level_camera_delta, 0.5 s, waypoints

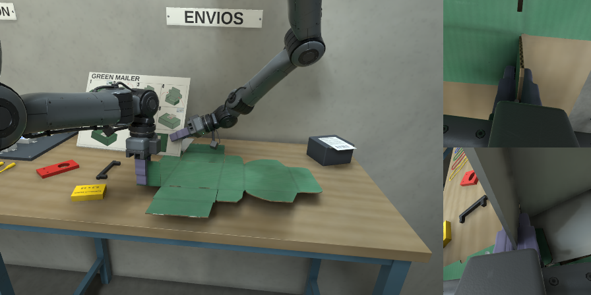R -164 370 974, -91 40 -5, 16 48 86, 7. L -203 382 682, -2 99 -12, -18 -12 -98, 8. Base. Camera 435, 1 38 92, 100 -3 0

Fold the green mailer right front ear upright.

R499500500503500500493 L502499499499503500492 B500500500
